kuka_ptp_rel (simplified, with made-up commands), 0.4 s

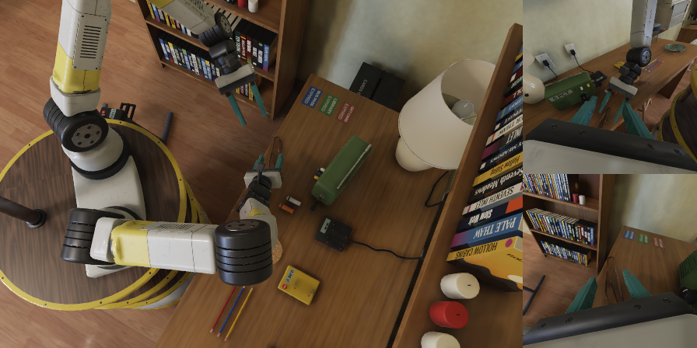R joints 24 56 23 126 128 32 -44, 585 21 56, 45 69 -56, 89 -33 31, 57. L joints 24 27 6 120 58 55 17, 543 97 238, 19 -80 -57, -95 0 -32, 57. Camera 394 -400 1188, 12 32 -94, 96 -29 2

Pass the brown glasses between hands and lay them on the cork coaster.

R: PTP_REL {A1 -1.04, A2 3.88, A3 -0.70, A4 -3.38, A5 0.28, A6 0.17, A7 -1.08}
